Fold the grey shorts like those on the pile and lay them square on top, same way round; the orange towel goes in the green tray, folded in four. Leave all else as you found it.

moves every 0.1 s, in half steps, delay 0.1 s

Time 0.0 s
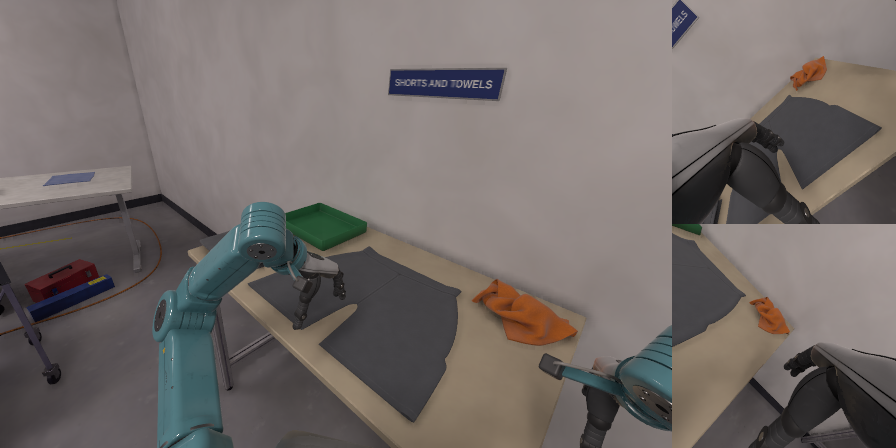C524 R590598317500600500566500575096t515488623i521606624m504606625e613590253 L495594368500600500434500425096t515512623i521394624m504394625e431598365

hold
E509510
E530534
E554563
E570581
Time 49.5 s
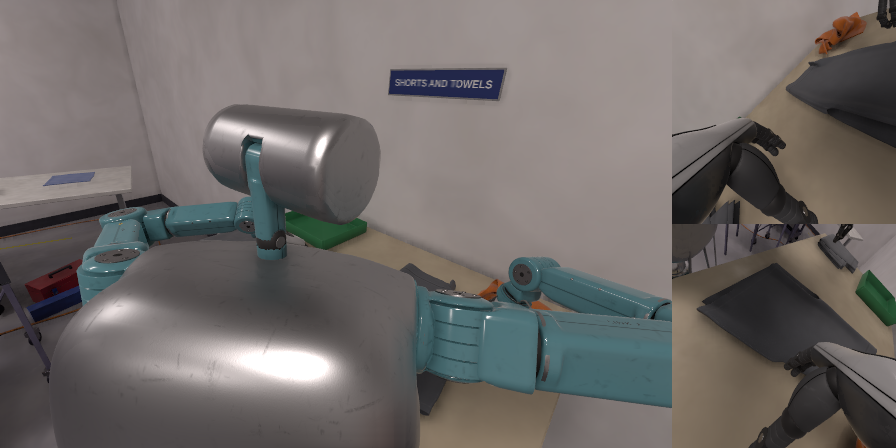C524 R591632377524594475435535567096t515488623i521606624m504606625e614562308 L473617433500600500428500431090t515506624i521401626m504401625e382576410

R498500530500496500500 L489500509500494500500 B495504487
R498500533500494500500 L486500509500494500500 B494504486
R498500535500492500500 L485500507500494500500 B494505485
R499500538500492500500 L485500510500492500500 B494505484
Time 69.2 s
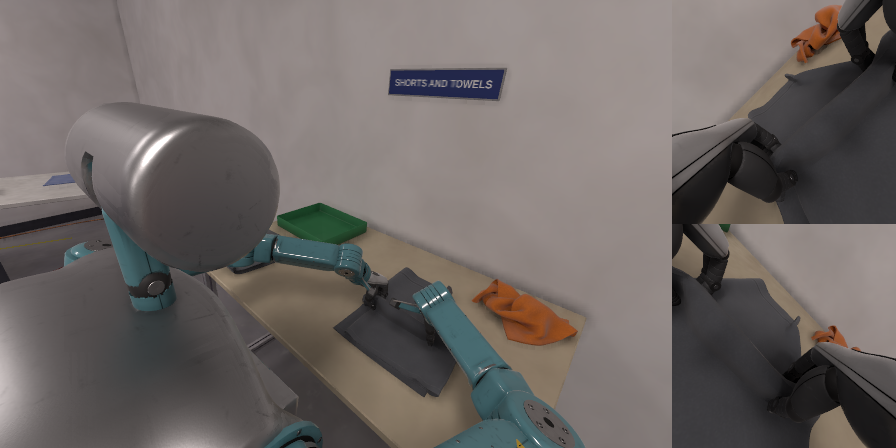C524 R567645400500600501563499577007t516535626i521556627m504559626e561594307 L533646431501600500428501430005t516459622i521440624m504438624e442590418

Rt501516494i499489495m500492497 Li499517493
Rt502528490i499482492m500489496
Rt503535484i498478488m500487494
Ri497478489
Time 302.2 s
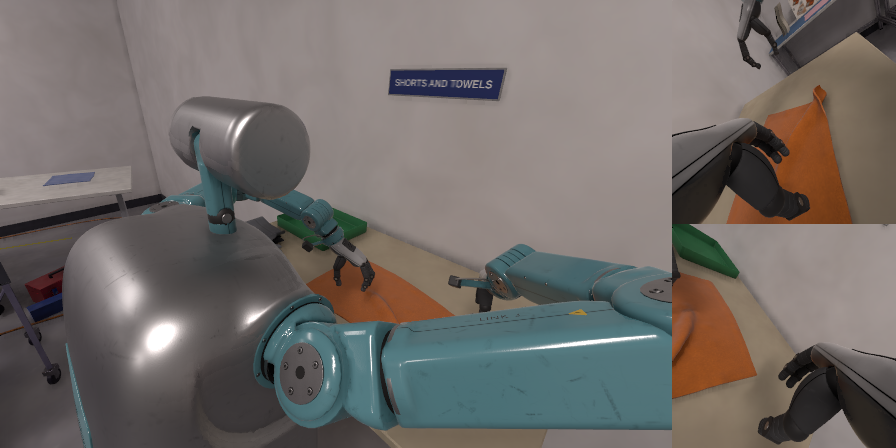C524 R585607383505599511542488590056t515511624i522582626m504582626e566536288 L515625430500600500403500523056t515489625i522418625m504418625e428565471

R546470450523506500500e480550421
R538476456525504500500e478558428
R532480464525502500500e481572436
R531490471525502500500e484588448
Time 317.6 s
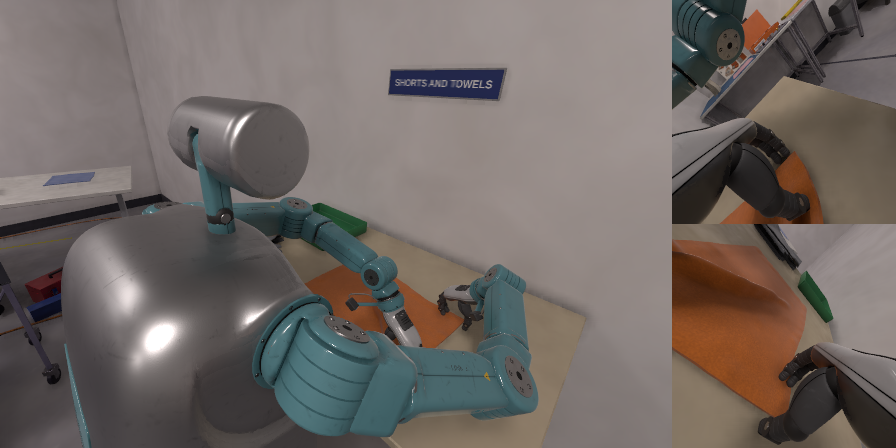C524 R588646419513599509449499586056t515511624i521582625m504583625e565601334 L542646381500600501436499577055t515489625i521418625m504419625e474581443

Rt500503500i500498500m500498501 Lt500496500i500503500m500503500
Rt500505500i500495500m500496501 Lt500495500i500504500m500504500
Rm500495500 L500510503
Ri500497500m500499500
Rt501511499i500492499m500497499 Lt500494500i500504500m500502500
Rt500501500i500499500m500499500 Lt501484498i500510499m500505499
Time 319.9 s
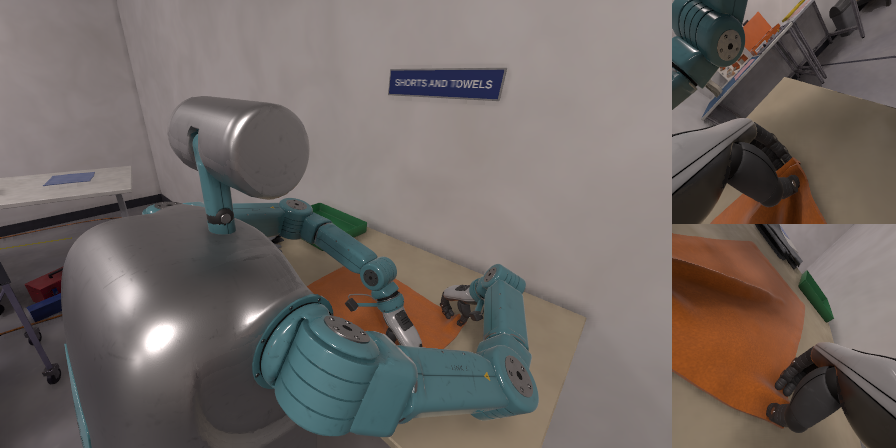C524 R588646419514599508449500586022t515529624i521564624m504566625e565601334 L542646380501600500436500577017t515466623i521434625m504434625e473581443

Rt501504500i500499500m500498500 Lt500501501i500503499
R500506500t502516496i500492498m500495498 Lt501491497i500510497m500506498
Rt503526491i499485495m501492497 L499510504t502482494i499515496m500508497
Rt503525490i499484495m501491497 Lt502479492i499515495m500508497
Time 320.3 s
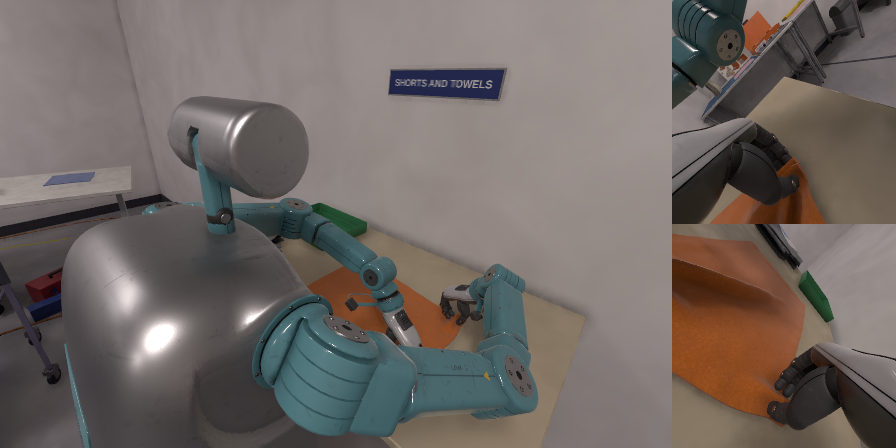C524 R588646419514599508449500586011t515536623i521561624m504563624e565601334 L542646381500600501436500577010t516463622i521439624m504437624e473581443

Rt502517492 L500508500t502481493i499512496m500507498
Rt502517492i500488495m500494498 Lt503481492i500513495m500506498
R503504500t502518492i500487495 L500510500t503480492i500514495m500506498
Rt502519492m500494498 Lt503480491m500507497
Ri499486495m500493498 Lt503479491i499515494
R503506500 Lm500508498
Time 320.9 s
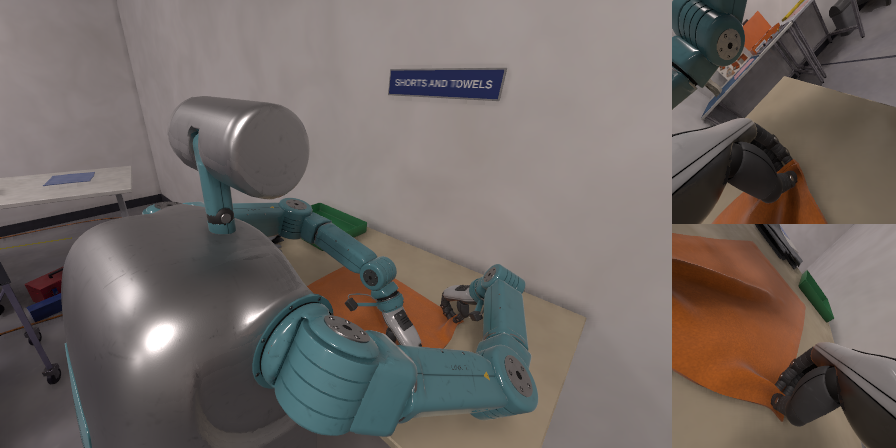C524 R588646419514599508449500586001t516542621i521558624m505559624e565601334 L542646381500600501436500577003t516460622i522441624m504441624e473581443

Rt502520491i499485494m500492497
Ri499484494 Li498516494m501508497
Rm500492497 Lt503478491
hold
Rt503521490 Lt503478490i500517493m500508497
Rt503522490 Lt503477490
R503504500 L500510503
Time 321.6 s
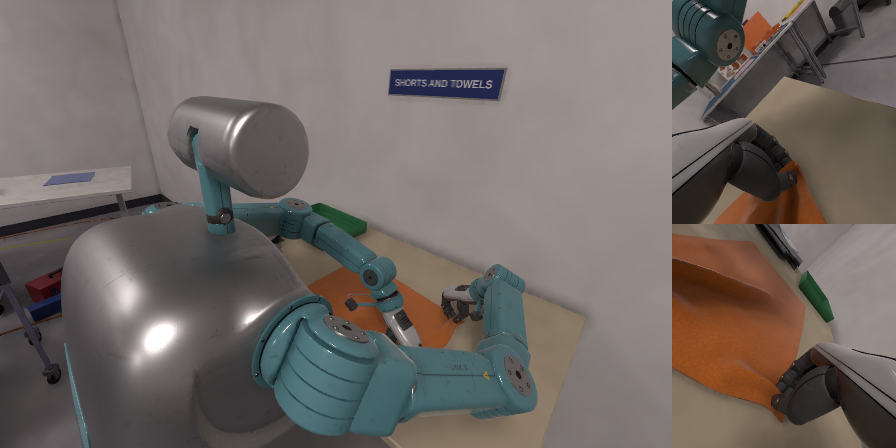C524 R588646419514599508449500586001t516542622i520557624m504557624e565601334 L542646381500600500436500577003t515459622i520441624m504442624e473581443

R501496501500498500500i500484494 L499502501
R500486503m501492497 L497490503m501509496
R497476506501498499500i500483493 L496480504499500501500t503477489i498518493
R496468507500496497500t503523489m501491496 L494472503
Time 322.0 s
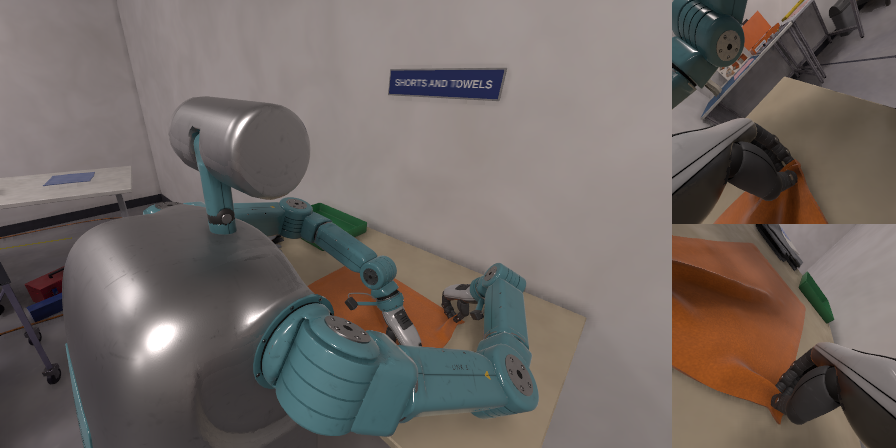C524 R588645420513599508448500586001t515542622i519557624m504557624e565600334 L542645381500600501436499577003t515459622i522441625m504441625e473581444

R494468506i501483493 L493468504
R493468507500496500500 L493468507
R493466507501496499500m500492496 L492468506t503476489m500510496
R490464510501496499500 L492466506
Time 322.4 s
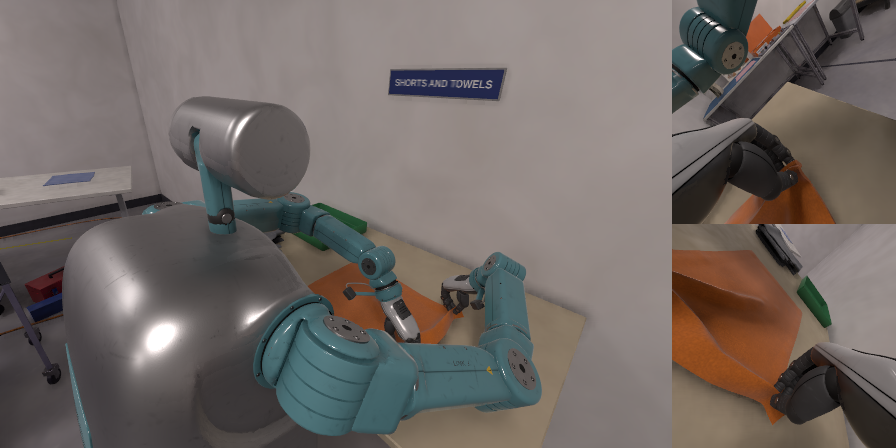C524 R587638421514599509446500584001t517541622i522557625m505557624e566597335 L540639382500600500436500577002t516459623i523442625m505442625e472577446

R487464510501496499500 L489464509
R486464511501496499500 L486464509i497518493
R485464513501496499500 L485464510e487472516
R485464513501496499500 L482466513499498501500t503475488i497518492
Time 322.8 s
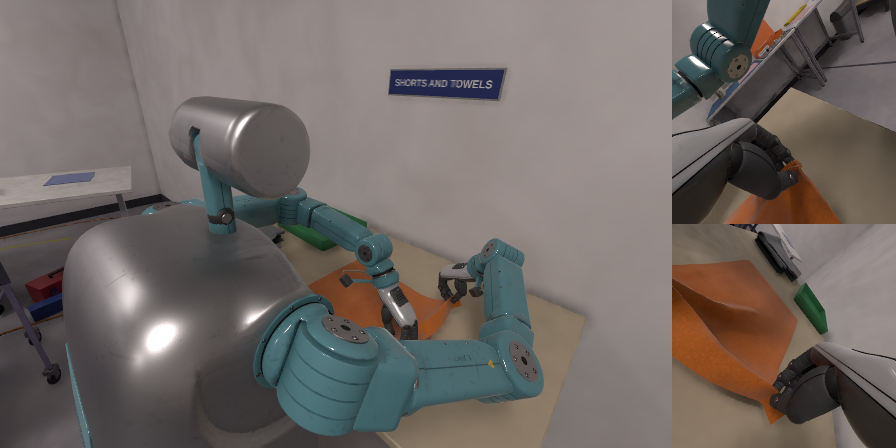C524 R585630423516598510444500583001t517541622i523557625m505557624e566595336 L538631384500600500436500577002t516460623i523442625m505442625e470573449

R483466514501496499500 L482466513m500510496
R480468514501496499500 L482468516i498518492
R479470516501494499500 L482468516
R480472517 L480470514500498500500
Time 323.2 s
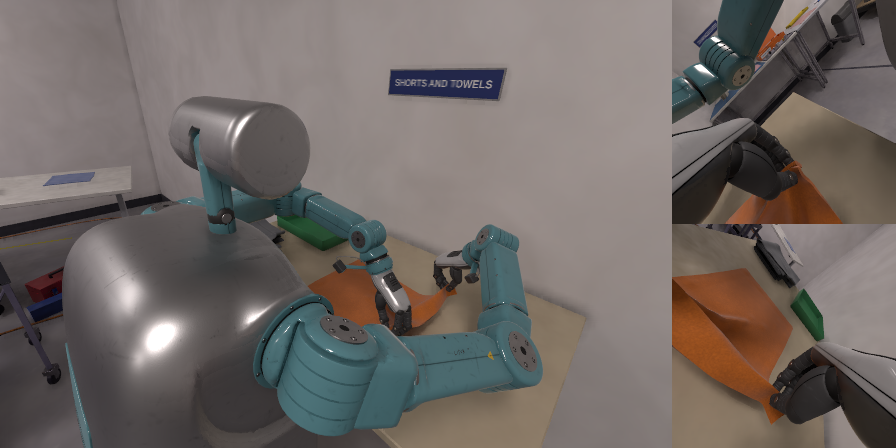C524 R581623426516598512441500581000t517541622i523557625m505557624e567592339 L534624387500600499435500576002t515460623i522443625m505443625e466568453

R480474517501496499500 L480474514t503474488m500510495
R479476519 L480476517
R477478517501496499500 L479478519
R477480517 L479480519
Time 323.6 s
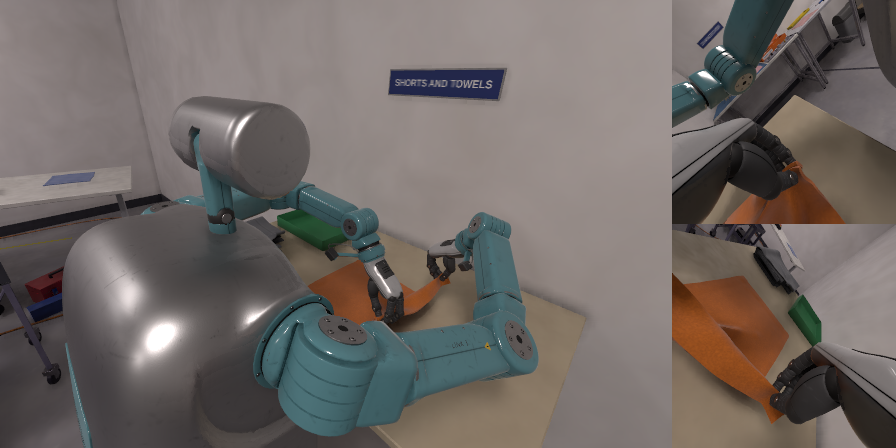C524 R577617430517598513439500579000t517541622i523557625m505557624e566589342 L530618390500600499435500576002t516460623i524443625m505443625e461565456

R479482519501498499500 L480482517501498501500
R479484519501498499500 L482482516
R479488516501496499500 L482484516e479486513
R482490513 L483488514i496518492e479486513
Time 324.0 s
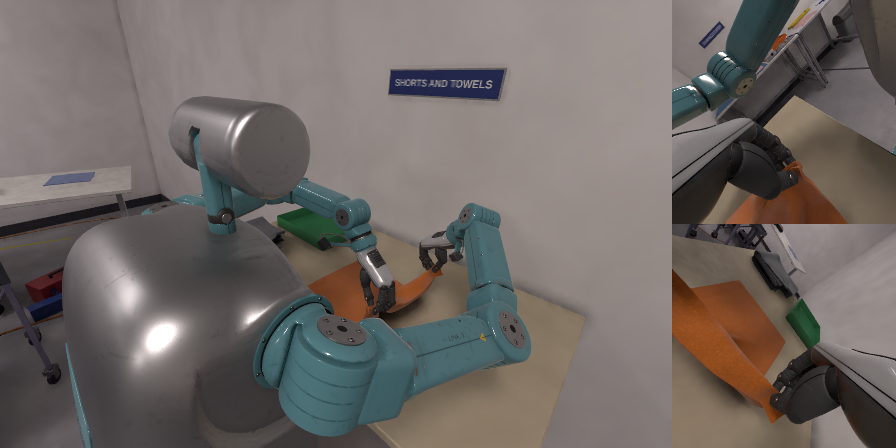C524 R572613434518597515437500578000t517541622i523557625m505557624e565588345 L525613394499600500434500575002t516460623i524443625m505443625e457562460

R489494509 L490494507
R497496503501500499500
L500500500
hold
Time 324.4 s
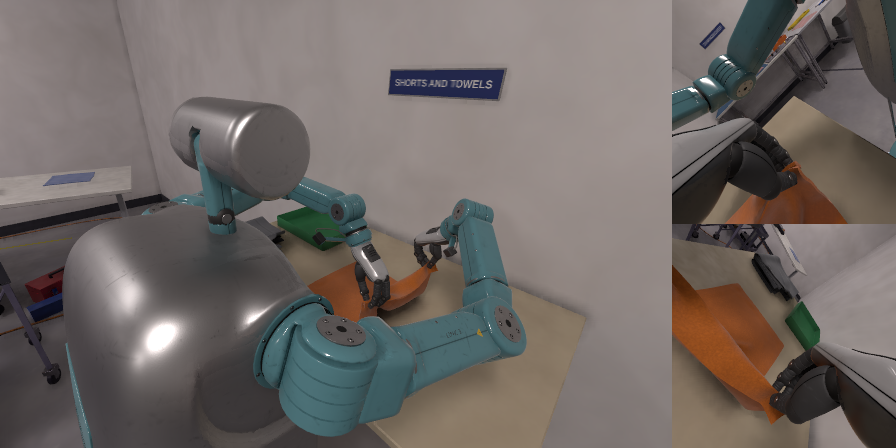C524 R569611436518597515436500577000t517541622i523557625m505557624e564587347 L523612396499600500434500575002t514460623i520443625m505443625e454561461

R500502500 B500501500
B503509502
B507522507
B512536511
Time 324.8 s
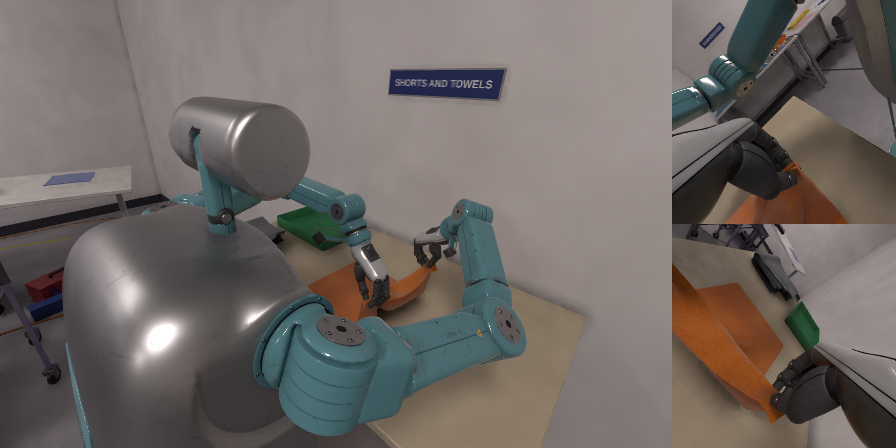C524 R569611437518597516436500577000t517541622i523557625m505557624e564587348 L522612396499600500434499575002t514460623i520443625m505443625e453561462

R496500507 B515546513
Rt501524489 B516550514
B515546513
Rm500491496 B512538510
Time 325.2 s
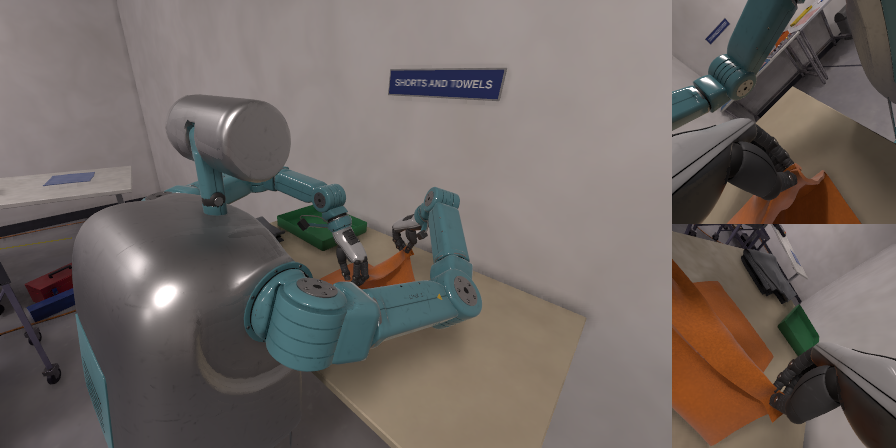C524 R555611460518597516433500574000t517542622i523557625m505557624e554587371 L511612418499600500431499572002t514460623i520443625m505443625e439561480

Ri497482492 B508525507
R502500496500500500500 B503510503
hold
hold
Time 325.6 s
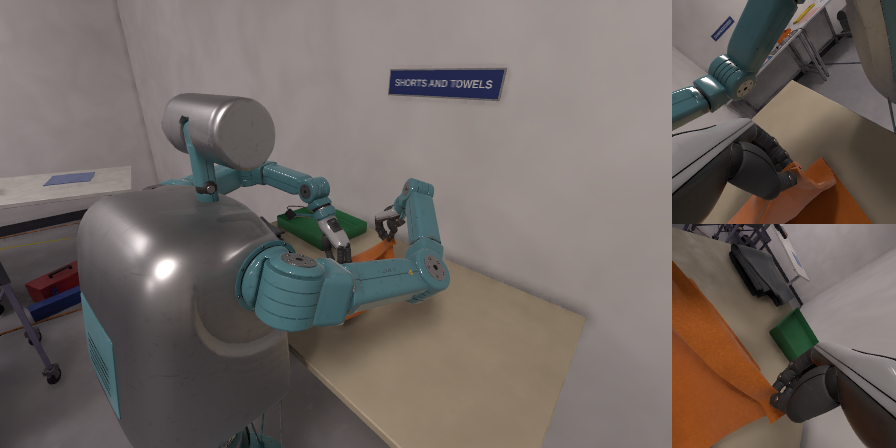C524 R546611474518597516431501573000t517542623i522557625m504557625e547587385 L502612431499600500429500571002t514460623i520443625m505443625e430561491

hold
hold
hold
hold
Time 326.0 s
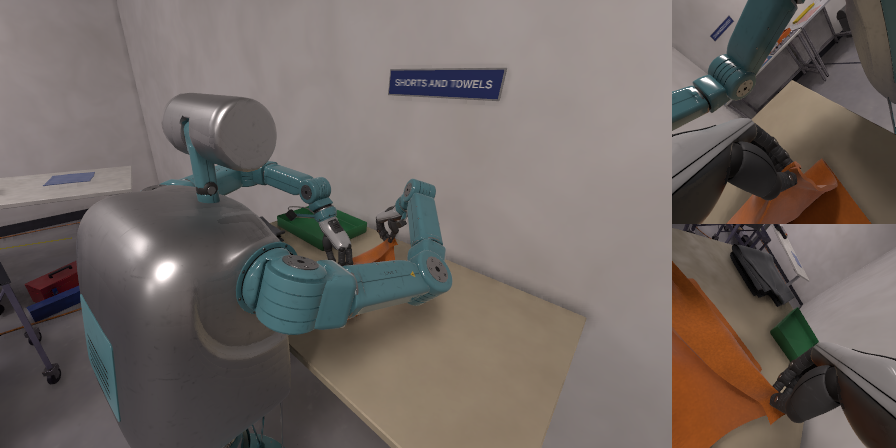C524 R547611473518597516431500573000t517542623i522557625m504557625e548587384 L503612430499600500429500571002t514460623i520443625m505443625e430561491

E499500
E491500
E481500
E478500
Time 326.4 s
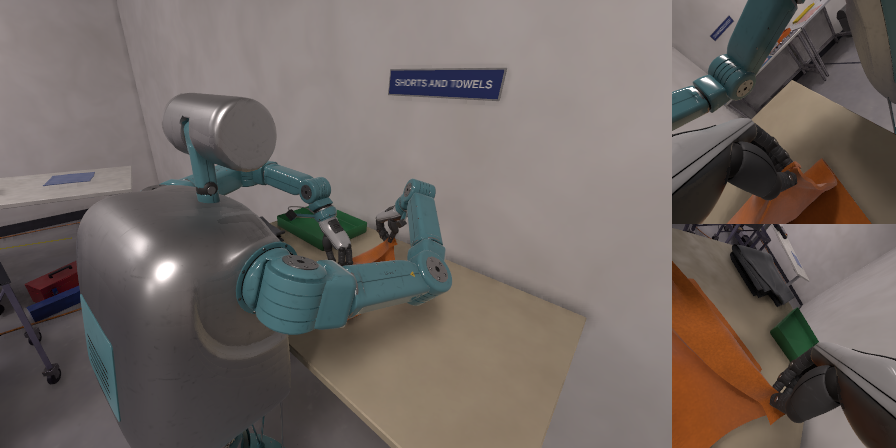C524 R547611473518597517431500573000t517542623i522557625m504557625e548587384 L503612430499600500429499571002t514460623i520443625m505443625e430561491

hold
hold
hold
hold
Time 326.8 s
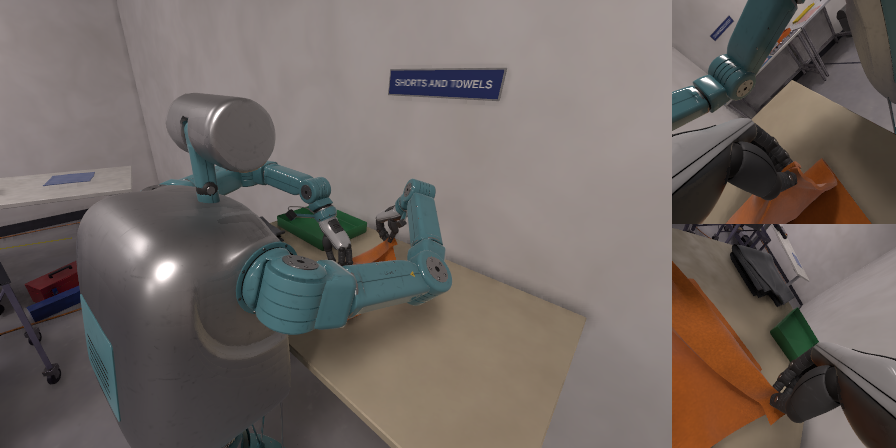C524 R547611473518597517431500573000t517542623i522557625m504556625e547587384 L503612430499600500429499571002t514460623i520443625m505443625e430561491

hold
hold
hold
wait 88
R504494493 L503492491
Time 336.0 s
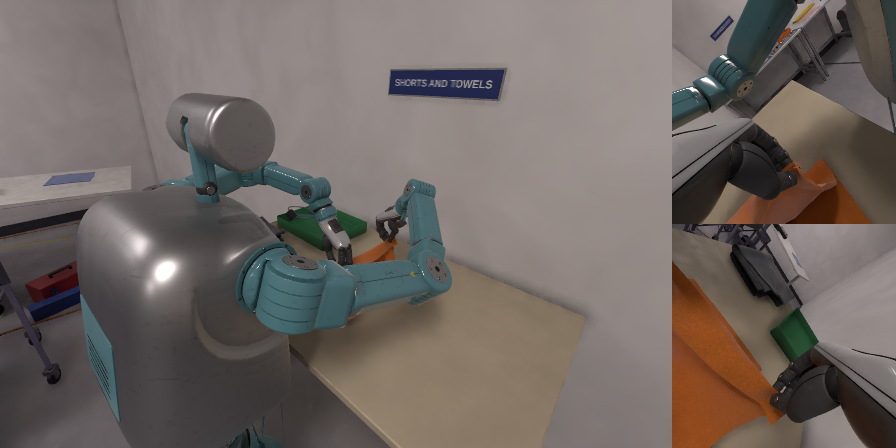C524 R547611473518597517431500573000t517542623i522557625m504556625e548587384 L503612430499600500429499571002t514460623i520443625m505443625e430561491

R509488484 L507482484500502500500
R513484477500502500500 L508478480500504500500
R513482477 L509478478
R515484475500502500500 L511478474500504500500
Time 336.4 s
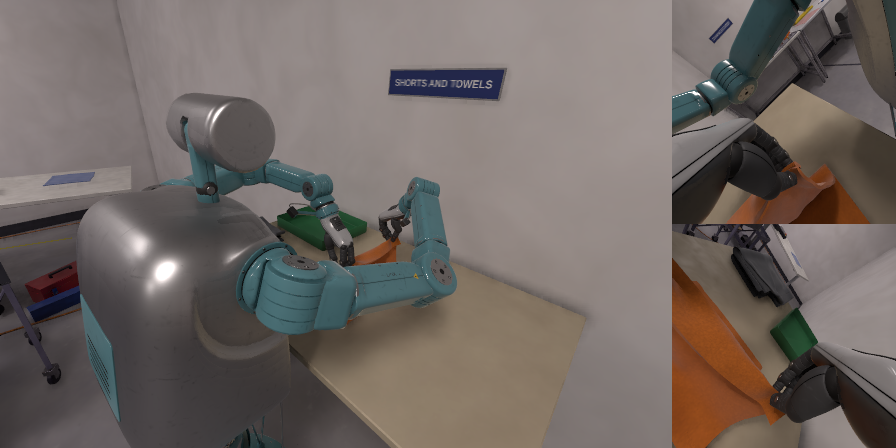C524 R549609469518597516432500573000t517542623i522557625m504556625e549587382 L504608427499600500431499572002t514460623i520443625m505443625e432559490

R518484473500502500500 L513478474
R520488470 L516482471500504497500
R522492471500502500500 L518488473
R522496471 L520492472500502500500
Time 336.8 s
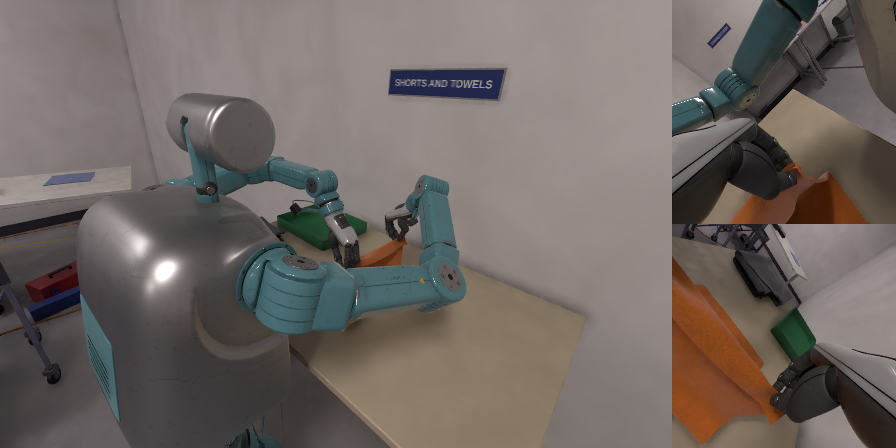C524 R553606463518597516433500574000t517542623i522557625m504557625e552587377 L508604421500600500433500574002t514460623i520443625m505443625e437557486

R523498472 L522494471
R523498472 L522496471
R523498472 L522498474e522490480
R522500474 L523500475
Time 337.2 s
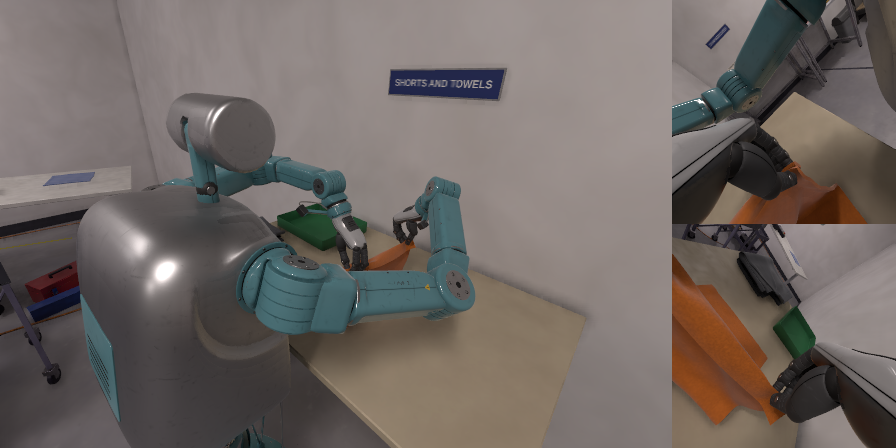C524 R558605457518597516433500574000t517542623i522557625m504557625e554587372 L512603415500600500433500574002t514460623i520443625m505443625e443556482

R522500477 L522500477
R521500478 L521500478
R519500482 L518500481
R510500490
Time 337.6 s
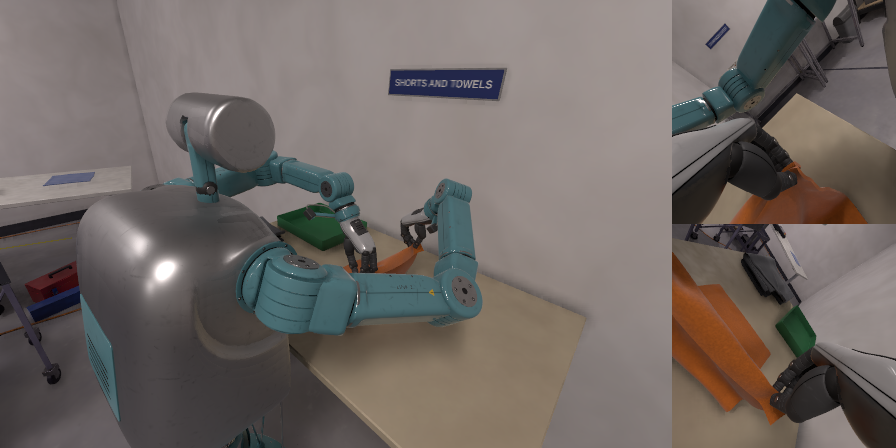C524 R563605452518597516433500574000t517542623i522557625m504557625e555587367 L517603410500600500433500574002t514460623i520443625m505443625e448555477

L501500496
R500500500
hold
hold
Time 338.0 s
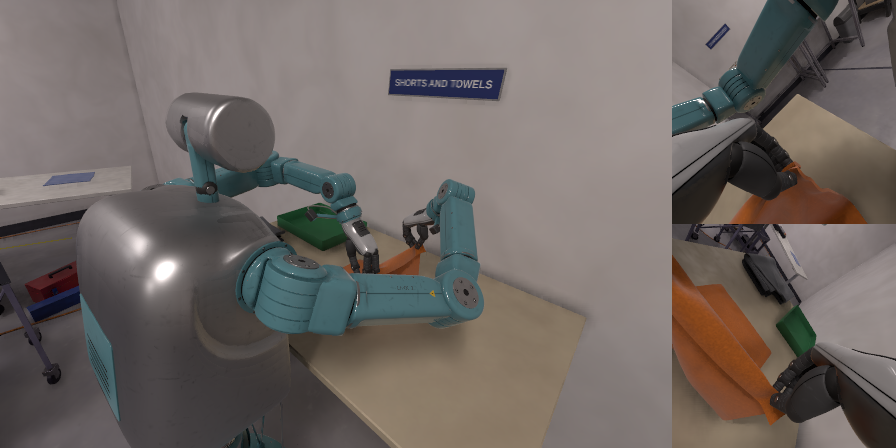C524 R563605452518597516433500574000t517542623i522557625m504557625e556587367 L518603409500600500433500574002t514460623i520443625m505443625e450555476

hold
hold
hold
hold
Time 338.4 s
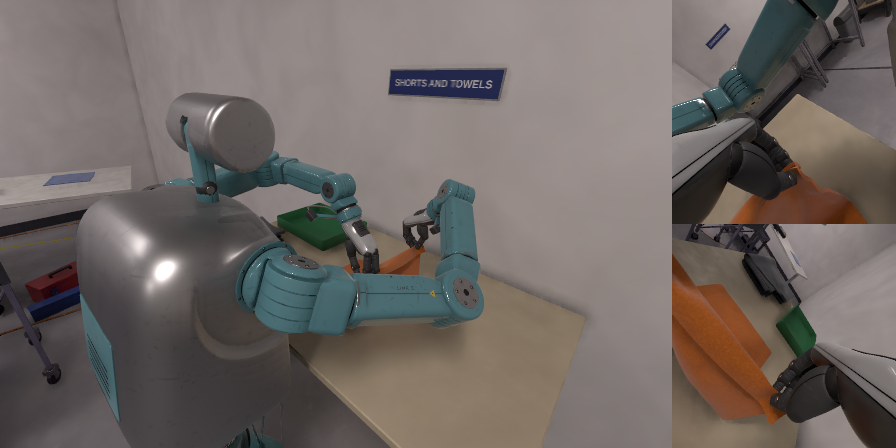C524 R564605452518597516433500574000t517542623i522557625m504557625e556587367 L518603409500600500433500574002t514460623i520443625m505443625e450555476

hold
hold
hold
hold
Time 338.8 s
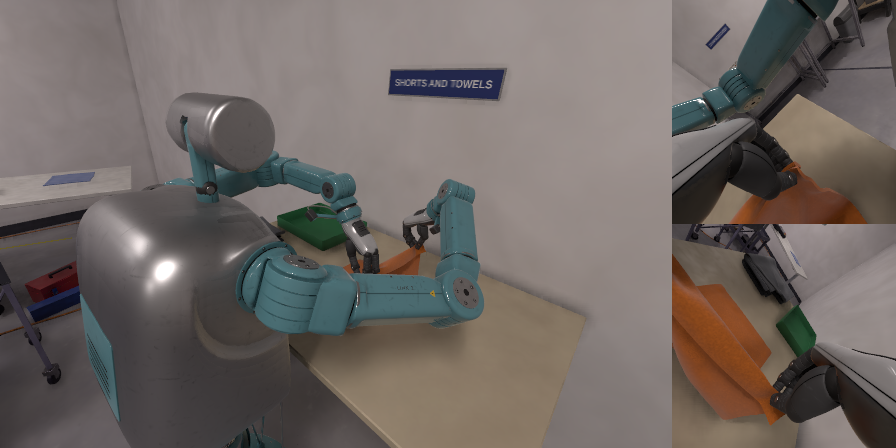C524 R564605452518597516433500574000t517542623i522557625m504557625e556587367 L518603409500600500433500574002t514460623i520443625m505443625e450555476

hold
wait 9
R495506506 L496504507
R489512512 L491512513
R488514516 L486516517
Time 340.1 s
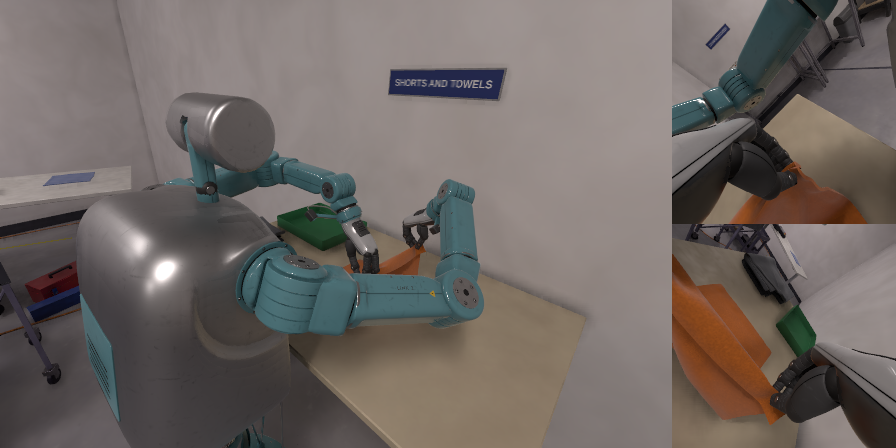C524 R563605452518597516433500574000t517542623i522557625m504557625e556587367 L518603409500600500433500574002t514460623i520443625m505443625e449556476

R488514516 L486516517
R485516516 L485516516
R485518516 L484518517
R484518517 L484520520
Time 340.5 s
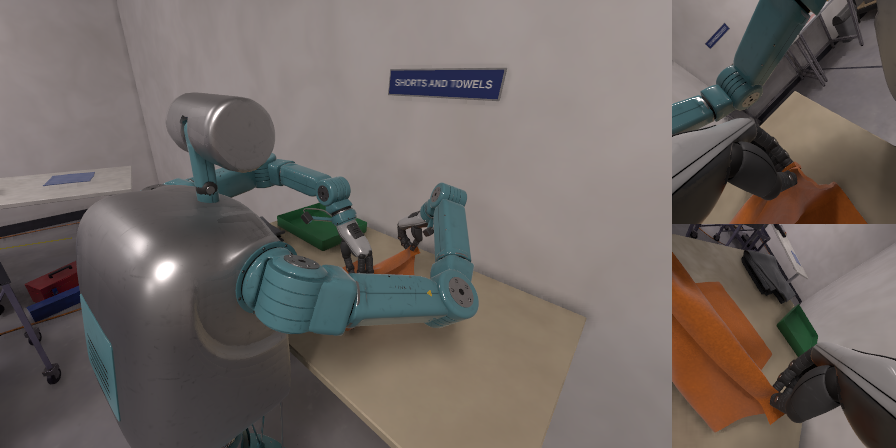C524 R560609455518597516433500574000t517542623i522557625m504557625e554589369 L514607413500600500433500574002t514460623i520443625m505443625e446558480

R485520519 L484522520
R485522519 L484522520
R484522517 L482522522e478506518
R482522519 L481524520
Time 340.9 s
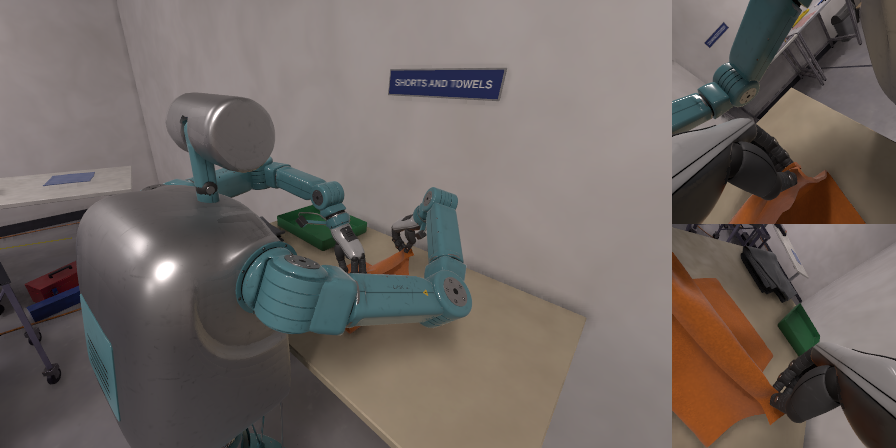C524 R557613459518597516433500574000t517542623i522557625m504557625e553591371 L511611417500600500433500574002t514460623i520443625m505443625e442561483

R482524519 L481524520
R482526522 L481528520
R481526520 L481528523
R482526519 L481526523
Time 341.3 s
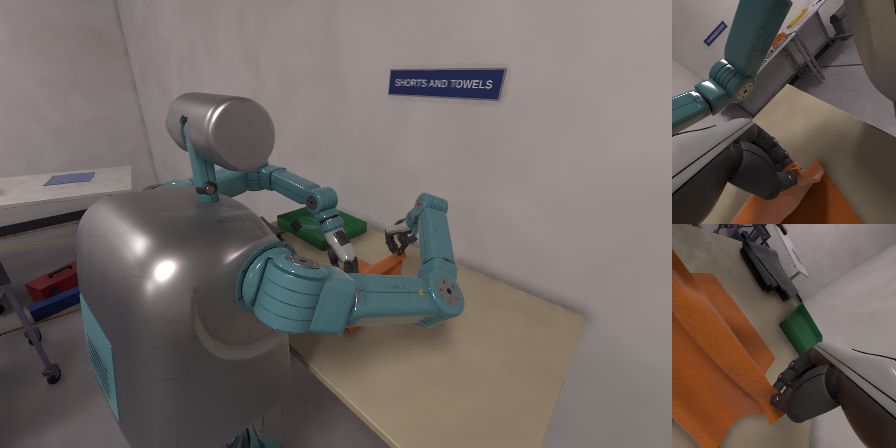C524 R553618463518597516433500574000t517542623i522557625m504557625e551593374 L507617422500600500433500574002t514460623i520443625m505443625e437563487

R481526520 L479528522
R482526522 L479528522
R482526522 L481528523
R481526520 L481526523
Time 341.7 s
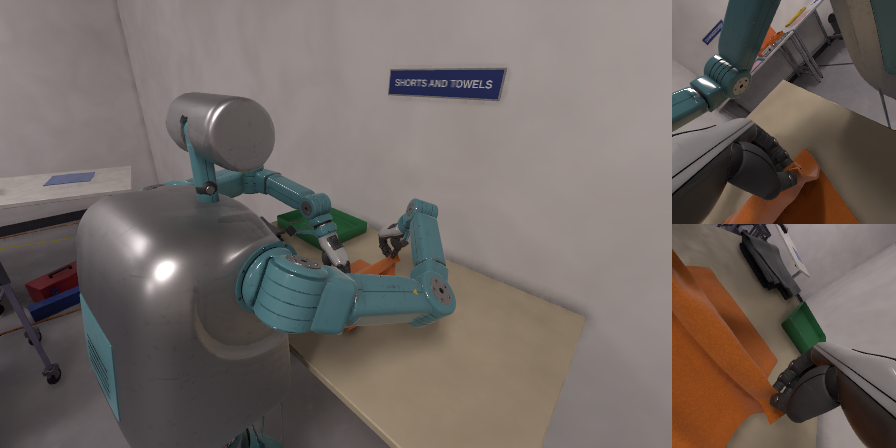C524 R549624468518597516433500574000t517542623i522557625m504557625e548596377 L502623427500600500433500574002t514460623i520443625m505443625e432567490

R481526520 L479526522
R481526520 L479528522e475510512
R484524520 L481528523e475508512
R482524522 L481524523
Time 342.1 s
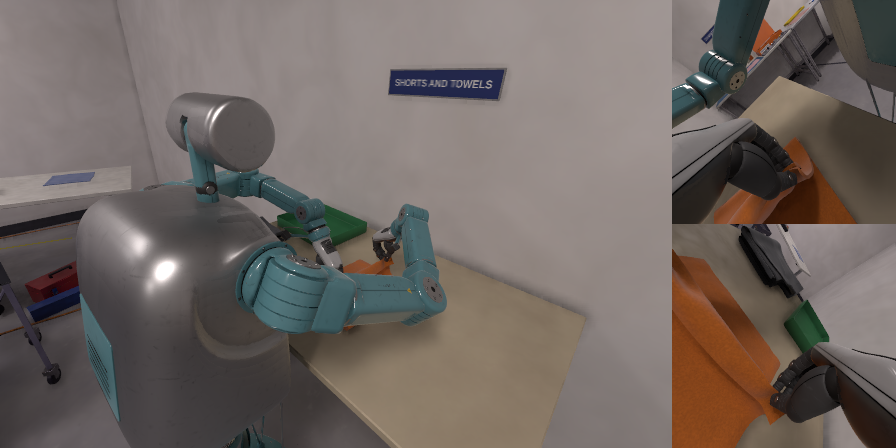C524 R545630472518597516433500574000t517542623i522557625m504557625e545598380 L498629432500600500433500574002t514460623i520443625m505443625e426570493

R482524519 L479524522
R481522520 L479522522
R484520520 L481522523
R482518519 L482520522
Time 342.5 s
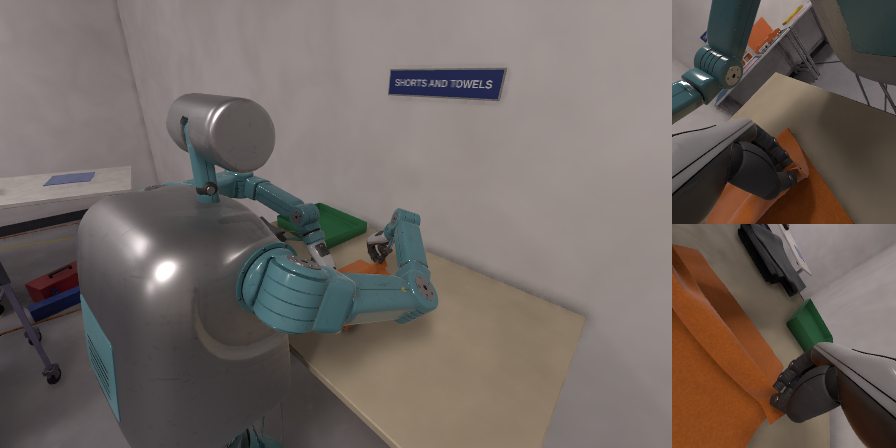C524 R541635477518597516433500574000t517542623i522557625m504557625e542600384 L494634437500600500433500574002t514460623i520443625m505443625e421573495

R482518519 L481520520
R482516519 L482518519
R484516517 L484516520
R484514517 L484516520
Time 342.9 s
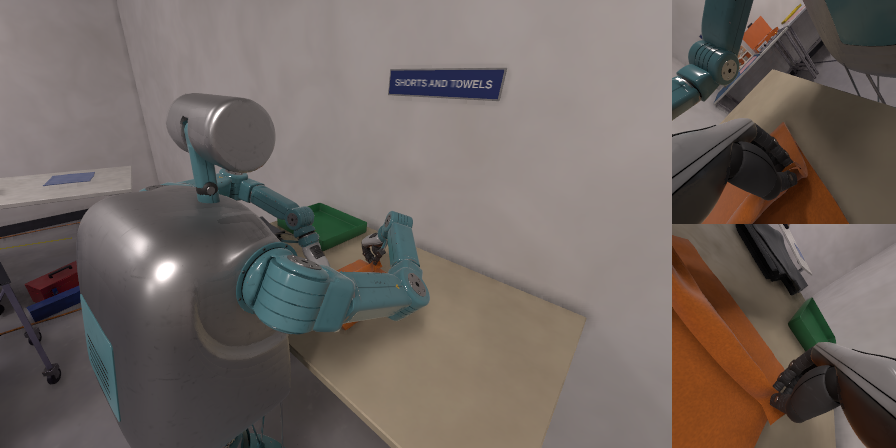C524 R537639481518597516433500574000t517542623i522557625m504557625e539600388 L490639441500600500433500574002t514460623i520443625m505443625e415575496

R486514517 L484514517
R486512517 L485512516
R488510513 L486512515
R492506509 L490508510
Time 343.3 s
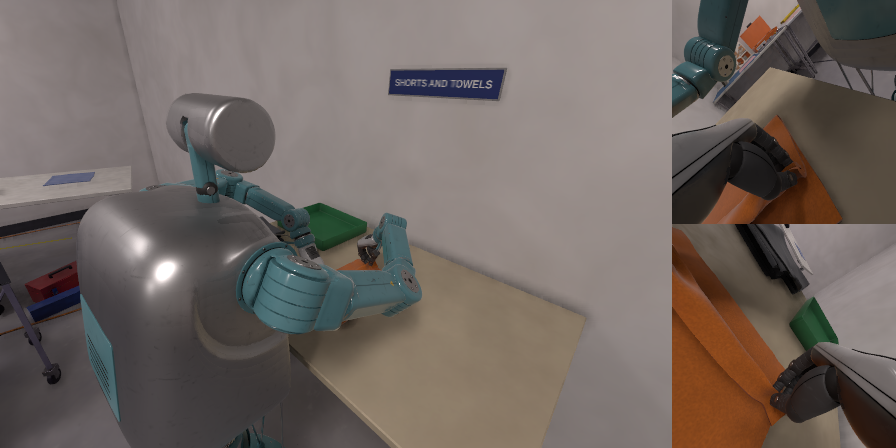C524 R534642485518597516433500574000t517542623i522557625m504557625e536601391 L486642445500600500433500574002t514460623i520443625m505443625e411577497

L497502503
R500500500
hold
hold
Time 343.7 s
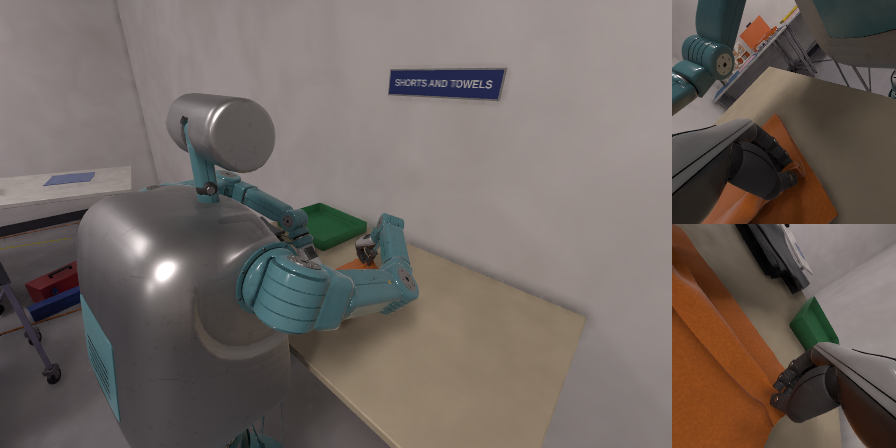C524 R533642486518597516433500574000t517542623i522557625m504557625e535601392 L485642446500600500433500574002t514460623i520443625m505443625e409577498

hold
R500498500502500504500t501521490i498483493m500492496 L500498500t504476490i500517493m500509496
R499496501t500510496i498491496m500497498 L497498500t503488496i501509497m500504498
R499496501504500504500t499496501i499500500m500502500 L497498500501500501500t501502500i501500499m500498499
R499494501504500504500t499492502i500502501m501503501 L497498500t501506501i501498500m500498500
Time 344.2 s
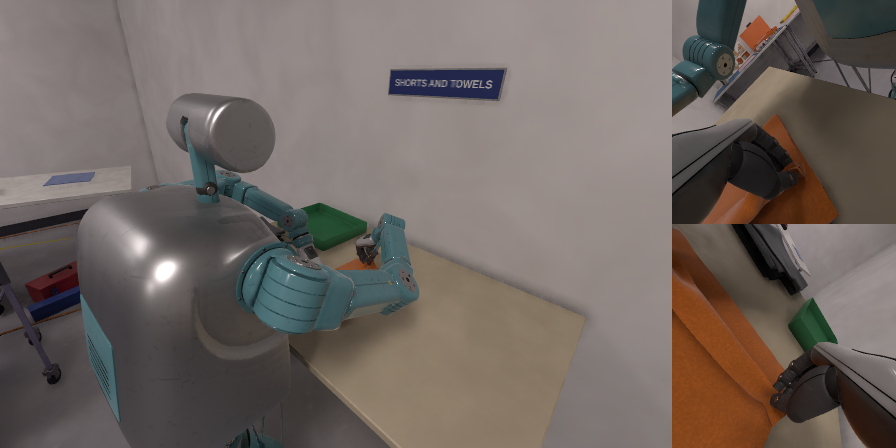C524 R533642486517597517433499574000t517542623i521558625m504557625e535601392 L485642446500600500433500574003t514460623i520442625m504443625e409577498

R501496499504500504500t499486502i500507501m501508501 L499498499503502503500t501511501i500493500m500493500
R501498499504500504500t499491501i500504500m500504500 Lt501507501i500496500m500497500
Rt500491500i500506499m500506500 L500500500501500501500t500510500i500492500m500493500
R500500500503500503500t500499500i500501500m499500500 Lt500502500i500499500m500499500
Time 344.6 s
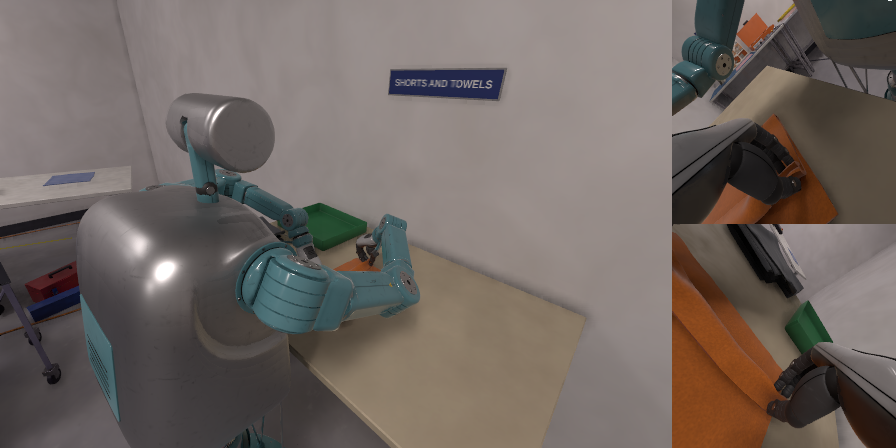C524 R533641486514597520433494574017t515531625i521563626m504563626e535602390 L484642446498600502434498575018t515469625i521437625m504437625e410576498

R500500500t500495500i500506500m500505500 Lt500506500i500494500m500494500
R503504497t500499500i500502500m500502500 L500504500t500501500i500498500m500498500e503494500
R504506496t500493500i500507500m500508500 L500506500t500507500i500493500m500492500
R503508497t500499500i500501500m500502500 L500506500t500501500i500499500m500498500
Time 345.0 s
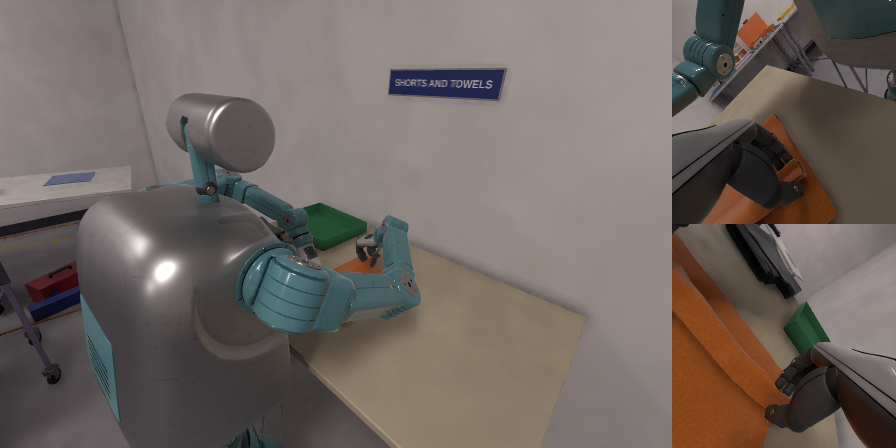C524 R533642486513597521433492574026t515526624i521567625m504567625e535602390 L484642446498600502433497575028t515475625i521432625m504432625e410576498

R501506499t500494500i500506500m500506500 Lt500506500i500494500m500494500
R499504501t500498500i500501500m500501500 L499504501t500505500i500495500m500495500
R495504506t500493500i500507500m500507500 L495502506
R489504512t500498500i500501500m500501500 L490502513t500503500
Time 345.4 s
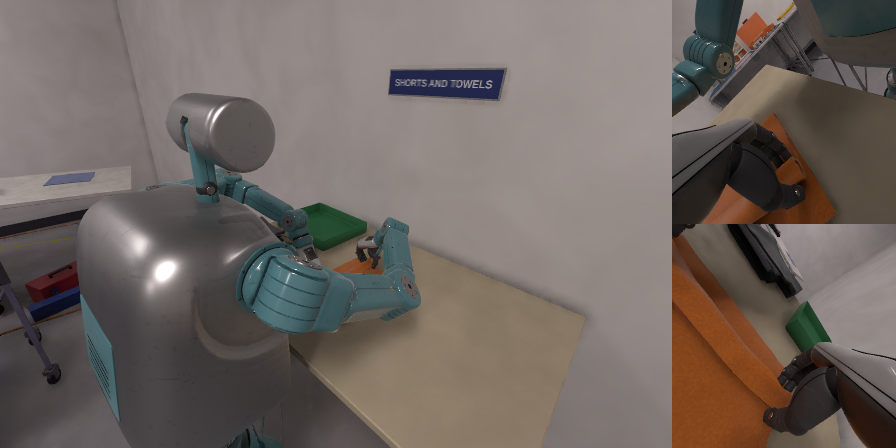C524 R533643485513597521434492574035t515522624i521572626m504572625e535603389 L484643446498600502433497575038t515480625i521426625m504426625e410576497

R484502517t500495500i500505500m500505500 L486502517
R482502519t500499500i500501500m500501500 L484502517
R484502517501500499500t500498500i500502500m500502500 L485500516
R484500517503500497500 L486500515
